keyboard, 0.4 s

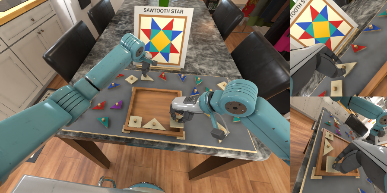R 120 434 240, -2 100 2, -82 -3 57, 1, tips 15 35 124, 16 56 126, 6 45 63. L 5 443 513, 0 100 -1, -33 -1 -94, 9, tips 15 -29 125, 16 -64 126, 7 -43 74. Base. Camera 1418, 0 78 62, 100 0 0

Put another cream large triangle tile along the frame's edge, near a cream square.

R> a9 f1 w2 x1 L> a1 f7 w9 q1
